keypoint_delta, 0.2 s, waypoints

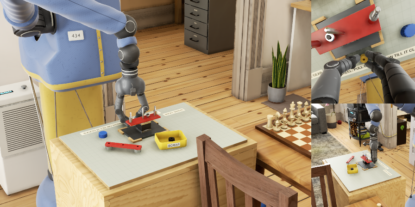R -105 858 1781, 0 100 -1, -99 0 -13, 10, tips 0 -18 177, 15 14 179, -15 15 179. Camera 894, -1 41 91, 100 1 0

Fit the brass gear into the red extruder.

R500500500490500499510500501t500504498i500497498m500497498
